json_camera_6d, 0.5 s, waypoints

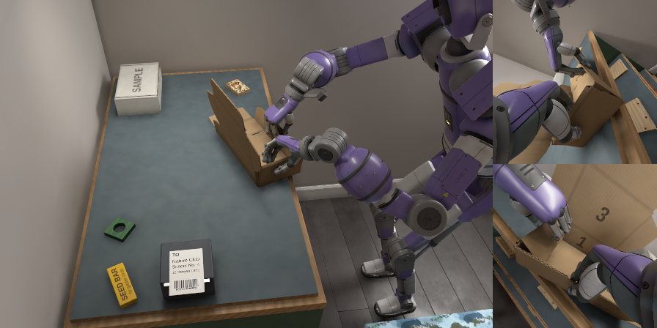R 104 -83 1352, 5 74 67, -90 32 -29, 0, tips 14 36 123, 20 47 123, 3 49 123, -12 49 121. L 84 4 1246, -50 66 56, 41 75 -52, 27, tips 10 -27 123, 20 -70 124, 4 -67 124, -12 -68 122. Base. Camera 1796, 0 -72 -69
{"right": {"position": [0.104, -0.083, 1.352], "rotation": [0.427, 0.593, -0.682, -0.903, 0.321, -0.285], "gripper": 0.000, "thumb": [0.014, 0.036, 0.123], "index": [0.020, 0.047, 0.123], "middle": [0.003, 0.049, 0.123], "ring": [-0.012, 0.049, 0.121]}, "left": {"position": [0.084, 0.004, 1.246], "rotation": [0.763, 0.032, 0.646, 0.407, 0.753, -0.518], "gripper": 0.027, "thumb": [0.010, -0.027, 0.123], "index": [0.020, -0.070, 0.124], "middle": [0.004, -0.067, 0.124], "ring": [-0.012, -0.068, 0.122]}, "base": [0.000, 0.000, 0.000]}

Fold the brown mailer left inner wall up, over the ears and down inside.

{"right": {"position": [0.106, -0.072, 1.364], "rotation": [0.421, 0.594, -0.686, -0.905, 0.331, -0.269], "gripper": 0.000, "thumb": [0.021, 0.074, 0.102], "index": [0.019, 0.027, 0.112], "middle": [0.005, 0.041, 0.119], "ring": [-0.011, 0.044, 0.119]}, "left": {"position": [0.086, 0.023, 1.263], "rotation": [0.768, -0.020, 0.640, 0.462, 0.709, -0.533], "gripper": 0.019, "thumb": [0.016, -0.032, 0.122], "index": [0.020, -0.071, 0.125], "middle": [0.004, -0.065, 0.124], "ring": [-0.012, -0.067, 0.122]}, "base": [0.000, 0.000, -0.001]}
